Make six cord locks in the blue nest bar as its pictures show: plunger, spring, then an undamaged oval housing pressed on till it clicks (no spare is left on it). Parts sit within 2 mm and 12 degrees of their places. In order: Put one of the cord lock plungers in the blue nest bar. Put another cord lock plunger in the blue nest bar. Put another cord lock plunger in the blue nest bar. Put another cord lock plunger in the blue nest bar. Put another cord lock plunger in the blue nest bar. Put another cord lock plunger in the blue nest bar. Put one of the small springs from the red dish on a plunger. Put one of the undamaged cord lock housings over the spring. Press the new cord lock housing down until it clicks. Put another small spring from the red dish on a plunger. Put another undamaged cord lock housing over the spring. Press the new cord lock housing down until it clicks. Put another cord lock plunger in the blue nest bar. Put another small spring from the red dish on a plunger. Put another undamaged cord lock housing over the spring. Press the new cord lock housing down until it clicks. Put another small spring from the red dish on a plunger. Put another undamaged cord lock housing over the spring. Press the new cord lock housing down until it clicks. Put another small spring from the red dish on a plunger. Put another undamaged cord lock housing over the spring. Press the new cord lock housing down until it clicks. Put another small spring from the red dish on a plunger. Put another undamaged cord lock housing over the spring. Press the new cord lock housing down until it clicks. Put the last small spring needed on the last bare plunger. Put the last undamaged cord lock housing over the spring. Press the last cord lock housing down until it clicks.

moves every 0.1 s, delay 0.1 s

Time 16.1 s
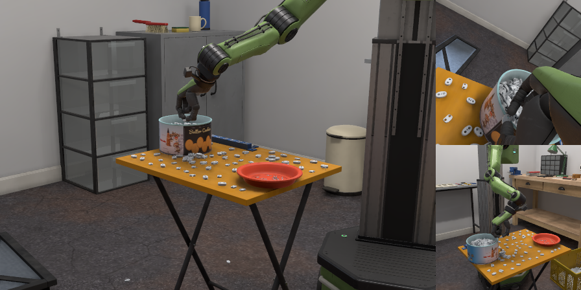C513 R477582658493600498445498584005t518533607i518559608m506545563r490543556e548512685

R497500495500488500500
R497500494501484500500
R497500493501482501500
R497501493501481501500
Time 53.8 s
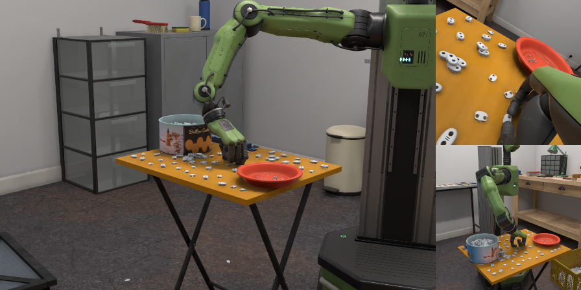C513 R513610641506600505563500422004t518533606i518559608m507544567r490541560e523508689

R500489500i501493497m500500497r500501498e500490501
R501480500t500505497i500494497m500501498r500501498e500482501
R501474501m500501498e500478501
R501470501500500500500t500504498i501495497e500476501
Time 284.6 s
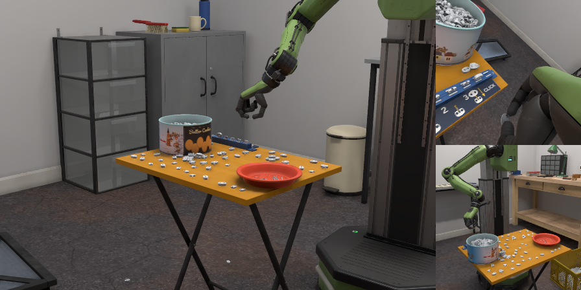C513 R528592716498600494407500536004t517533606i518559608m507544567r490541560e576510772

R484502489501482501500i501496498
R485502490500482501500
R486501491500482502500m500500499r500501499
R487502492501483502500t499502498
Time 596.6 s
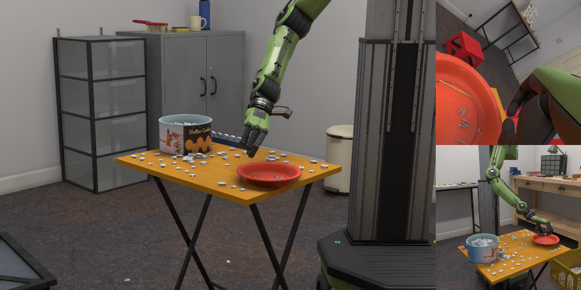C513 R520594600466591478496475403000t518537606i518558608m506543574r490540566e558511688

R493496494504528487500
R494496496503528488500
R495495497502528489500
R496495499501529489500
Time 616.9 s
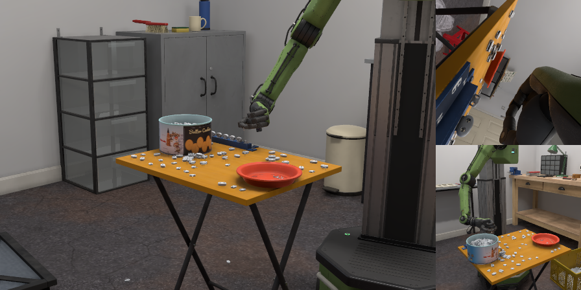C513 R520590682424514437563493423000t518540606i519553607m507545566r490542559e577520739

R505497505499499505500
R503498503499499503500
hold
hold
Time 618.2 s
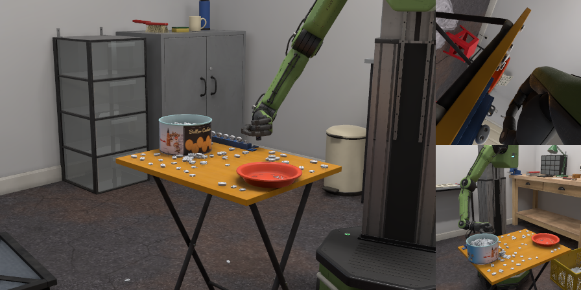C513 R523596684425506435565498424000t518540606i519553607m507545566r490542559e578528739

hold
hold
R500504499501501500500
R499507499501502500500
R499507499500502500500
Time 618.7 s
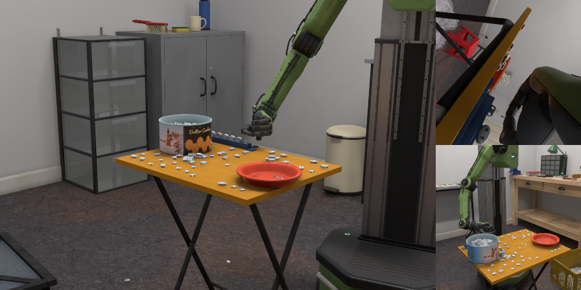C513 R523597684424506435565498424000t518540606i519553607m507545566r490542559e578528739

R500505500500502500500
R500503500
R500503500
R500502500
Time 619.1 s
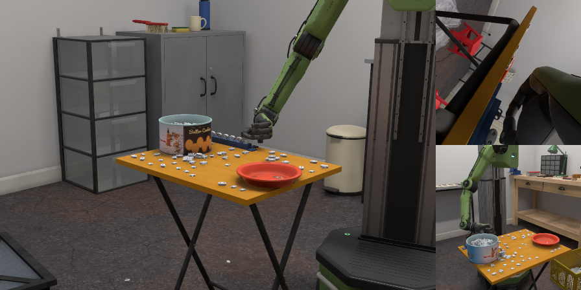C513 R523599684422507438562498422000t518540606i519553607m507545566r490542559e578530736

R500501501
hold
hold
hold
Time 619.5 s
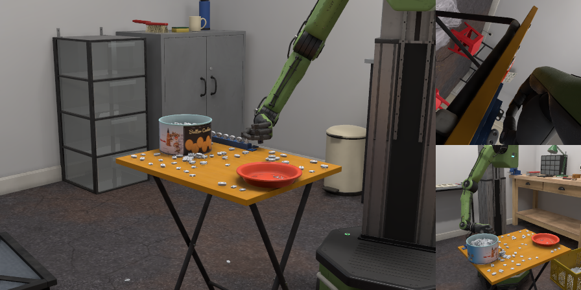C513 R522599684422507438562498422000t518540606i519553607m507545566r490542559e578530736

R500501500500500499500
R501501499
hold
R501500499
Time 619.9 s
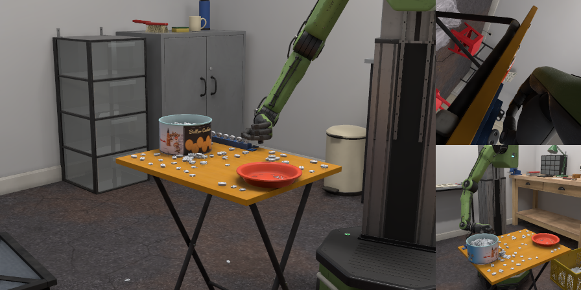C513 R523599684422507438562498421000t518540606i519553607m507545566r490542559e579530736

hold
hold
hold
R500500500500500501500
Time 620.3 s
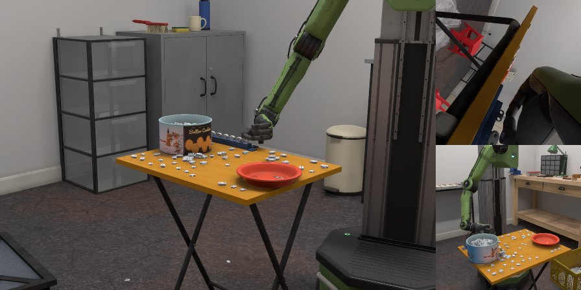C513 R523600684422507438562498421000t518540606i519553607m507545566r490542559e579530736

R500501500
hold
hold
hold
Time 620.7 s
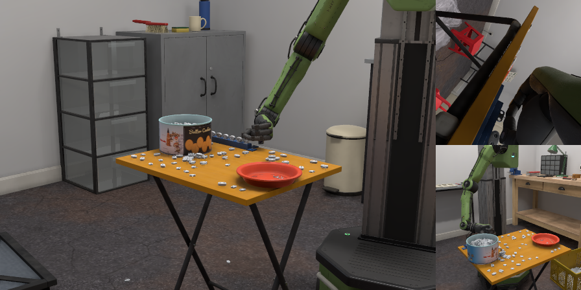C513 R523600684422507438562498421000t518540606i519553607m507545566r490542559e579530736

hold
hold
hold
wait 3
R499500501i501497498
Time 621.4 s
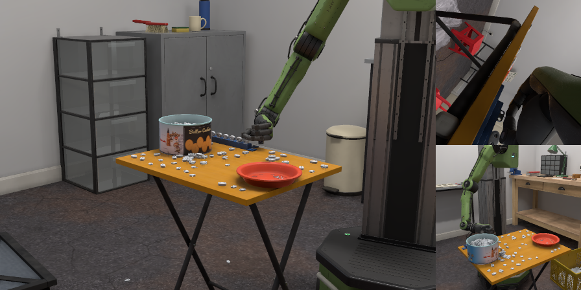C513 R523600684422507438562498421000t518540606i519553607m507545566r490542559e579530736

hold
hold
hold
Rt500501500
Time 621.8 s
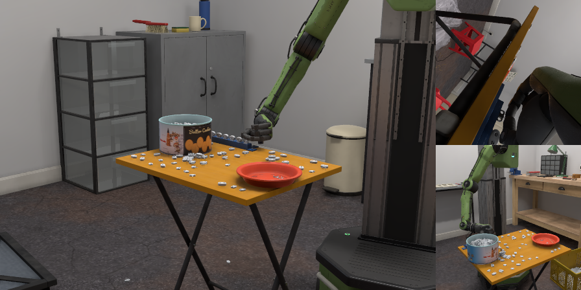C513 R522600684422507438562498421000t518540606i520552607m507544566r490542559e579530736

Ri500499499
Rt500499500i500501500
Rt500498500i500502500
Rt500496500i500503500
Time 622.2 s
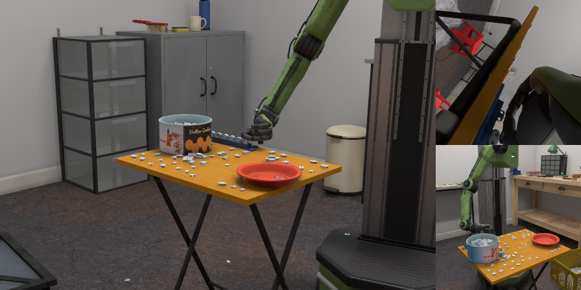C513 R522600684421507438562498421000t518540606i520553607m507544566r490542559e579530736

Rt500494500i499507500m500500502r500499502
Rm500499505r500499504
Rm500500505r500499505
Rm500499505r500499504
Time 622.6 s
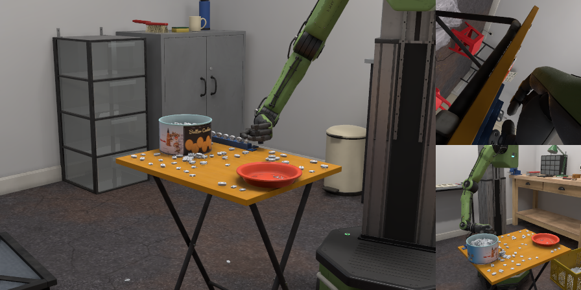C513 R522600684421507438562498421003t517534606i519560607m507544570r490541562e579530736

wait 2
Rm500500501r500500501
hold
R501498501500499500500
R502495502500498500500
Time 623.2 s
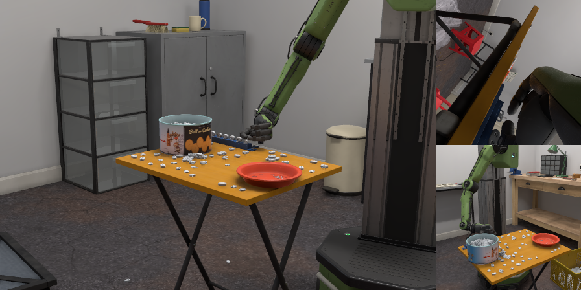C513 R523600684422507438562498421003t518534606i519560607m507543574r490540566e579530736

R502492503500496500500
R501490502500496500500
R500493501500497500500
hold
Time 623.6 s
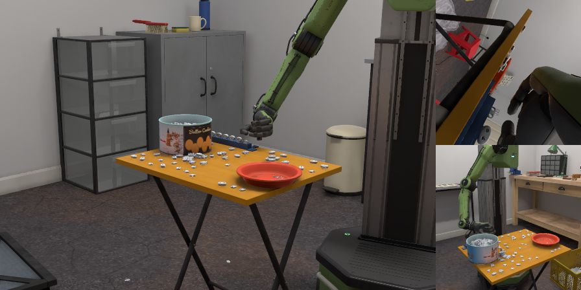C513 R523596685424507435565498424003t518534606i519560607m507543574r490540566e578528739

hold
hold
R501497500
R501491500e500492501
R500484500e500484500
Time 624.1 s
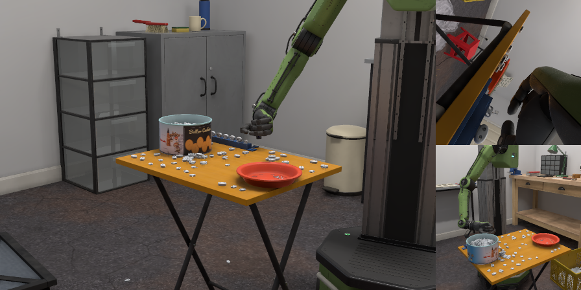C513 R523595685425507434566498425003t518534606i519560607m507543574r490540566e578527740

R500480500e500480499
R501484500e500484500
R501492500e500492500
hold
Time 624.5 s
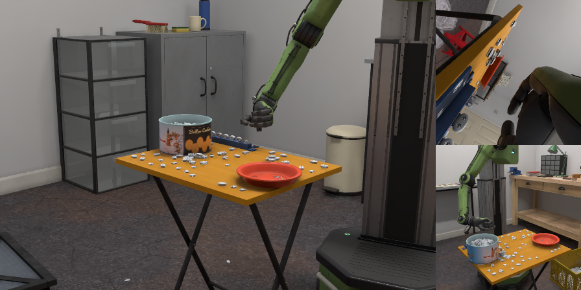C513 R523588685425507434566498425003t518534606i519560607m507543574r490540566e578520740

hold
hold
hold
B499500504
B494500517
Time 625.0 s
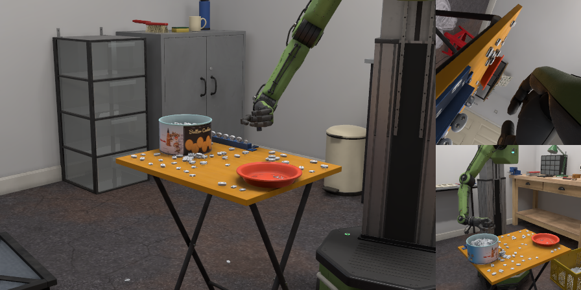C513 R523589685425507434566498425003t518534606i519560607m507543574r490540566e578520740

B488500535
R500499499 B483499550
B481499557
B483499552
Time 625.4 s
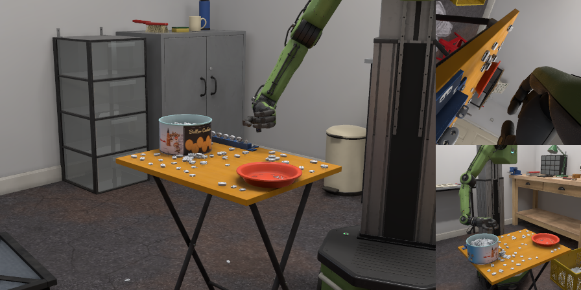C513 R526588678431507428572498431003t518534606i519560607m507543574r490540566e576520737

B487499540
B493500521
R500500500
R500500501
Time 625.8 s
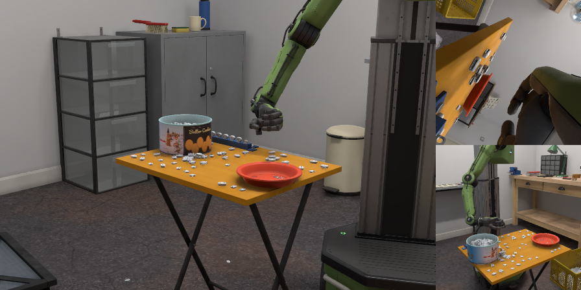C513 R532588667440507420580498440003t518534606i519560607m507543574r490540566e573520733

hold
hold
hold
hold
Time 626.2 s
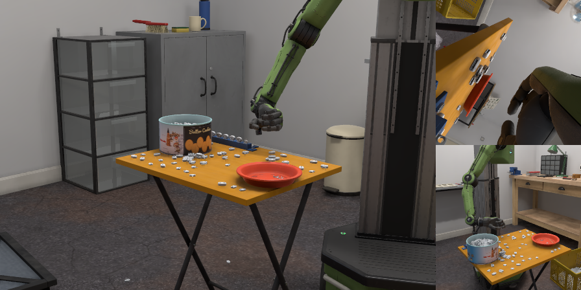C513 R532588668440507420580498440003t518534606i519560607m507543574r490540566e573520733

R497503493502502494500t500498501i499502501
R493507485505504486500t500492501i499508500
R489509477508506479500i499507500
R487509473509508474500
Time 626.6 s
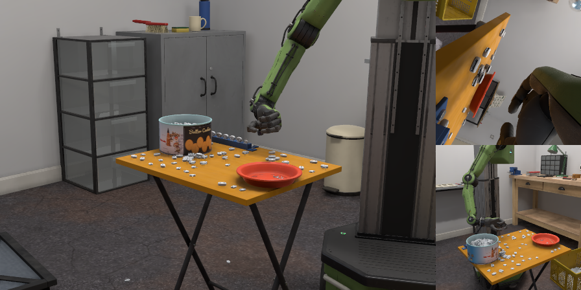C513 R529591664439519423577490437011t517529607i518565608m507543574r490540566e573520733

R487508471509511472500
R489507472509512472500
R490505474508514473500
R490503477508515474500
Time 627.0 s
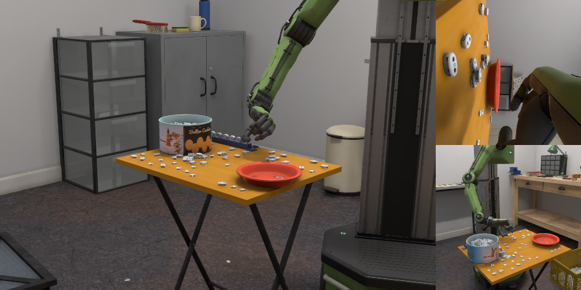C513 R524595653442552437557472423015t518526607i517568608m507543574r490540566e570518731

R491502478507517475500
R493502480506519475500
R494501481505520476500
R495500483505521477500
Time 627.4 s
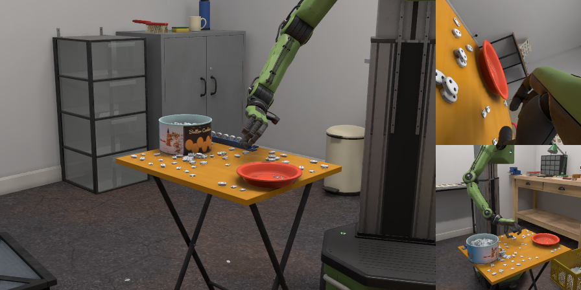C513 R521597644453577457523464410015t518526607i517568608m507543574r490540566e567518729

R496500485504522479500
R498501487503524479500
R499502489503525480500
R500501490503525482500
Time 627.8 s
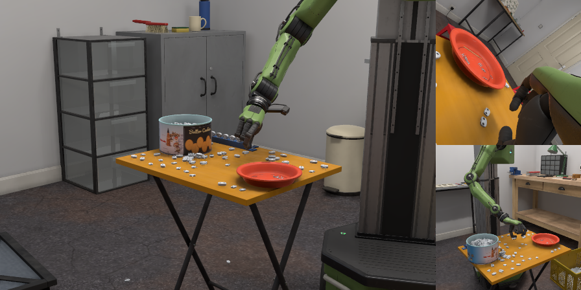C513 R520598639469592475480468407015t518526607i517568608m507543574r490540566e566518726

R501501492502526483500
R501501493501526484500
R502500494501527484500
R504500495501528485500
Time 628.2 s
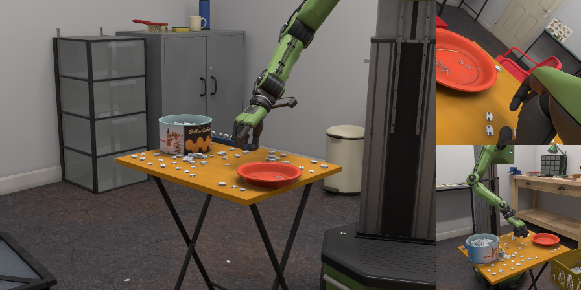C513 R521599636486598486440480422015t518526607i517568608m507543574r490540566e567521722

R504500496501528486500
R505501497501528487500
R506501497501528488500
R507500497501529489500
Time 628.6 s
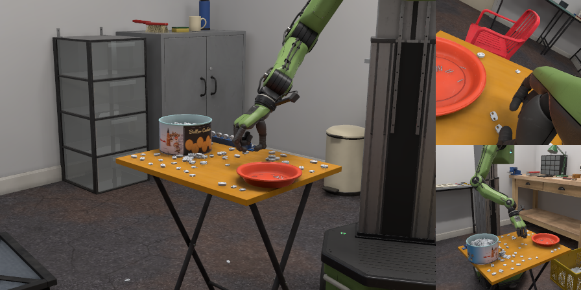C513 R524599635501599489411496454015t518526607i517568608m507543574r490540566e569524717

R509500498502530489500
R510500499502530490500
R511500499501530491500
R511500499501530492500
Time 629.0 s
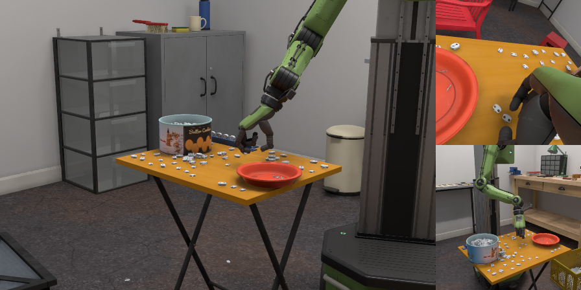C513 R528599634512598487401512496015t518526607i517568608m507543574r490540566e572527709

R512500499502530492500
R513499499502530493500
R515499498503530494500
R517499498503530495500
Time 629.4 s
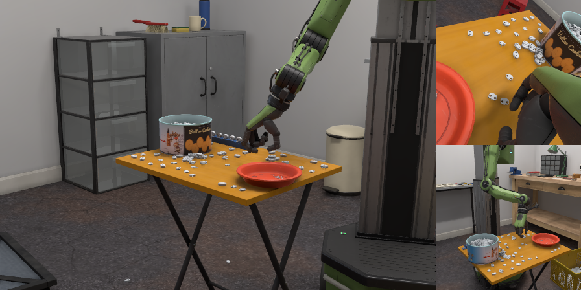C513 R534599633516597482411522540015t518526607i517568608m507543574r490540566e575529701

R518500498503531496500
R519501497504531497500
R520500496504531498500
R522500496505531499500
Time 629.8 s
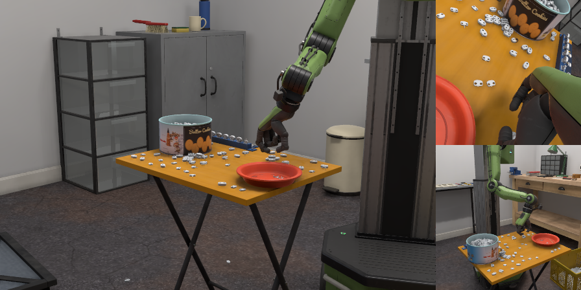C513 R542599632513597480439524576015t518526607i517568608m507543574r490540566e579531691

R523500496506531500500
R525499495507530501500
R527499494507530503500
R527500493508529504500
